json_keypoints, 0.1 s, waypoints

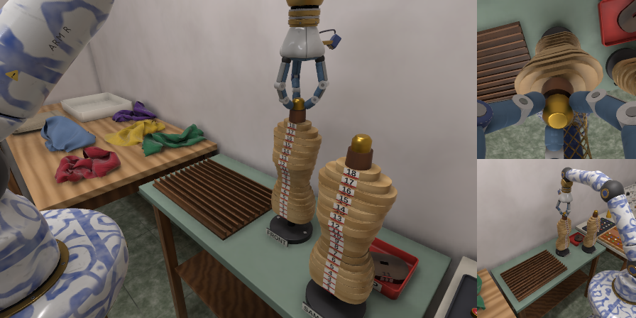R 621 -88 1116, 0 1 -100, -69 -73 -1, 26, tips 0 -20 145, 18 12 146, -20 9 146. Base. Camera 121 -441 1275, 60 67 -44, 73 -68 -4
{"arm": {"points": [620.7, -89.5, 1235.9, 637.2, -71.3, 1116.1, 605.4, -104.8, 1115.6], "thumb": [0.0, -20.2, 144.6], "index": [17.9, 11.6, 145.8], "middle": [-19.8, 8.8, 145.8]}, "base": [0.0, 0.0, 0.000]}

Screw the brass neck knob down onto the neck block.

{"arm": {"points": [621.0, -90.0, 1235.4, 622.8, -58.2, 1115.7, 619.6, -119.1, 1115.0], "thumb": [0.0, -27.6, 145.7], "index": [25.4, 14.8, 145.9], "middle": [-26.4, 14.7, 146.0]}, "base": [-0.5, 0.7, 0.000]}
